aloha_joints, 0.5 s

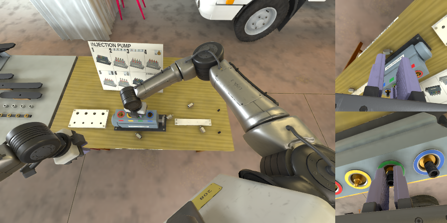R joints 80 21 -105 96 78 -72 -59, 490 -43 177, 0 0 -100, -68 -73 -1, 11. L joints 103 49 -112 124 90 -76 -17, 424 204 319, 0 0 -100, 100 -2 0, 20. Torso joints 447. Base. Camera 207 -33 791, 31 -22 -93, -57 -82 0
[1.795, 0.854, -1.946, 2.166, 1.575, -1.319, -0.304, 0.21, 1.395, 0.363, -1.835, 1.667, 1.364, -1.261, -1.037, 0.12, 0.447, 0.000, 0.000, 0.000]

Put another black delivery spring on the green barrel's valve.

[1.795, 0.854, -1.946, 2.166, 1.575, -1.320, -0.304, 0.21, 1.394, 0.363, -1.836, 1.666, 1.363, -1.260, -1.037, 0.28, 0.447, 0.000, 0.000, 0.000]
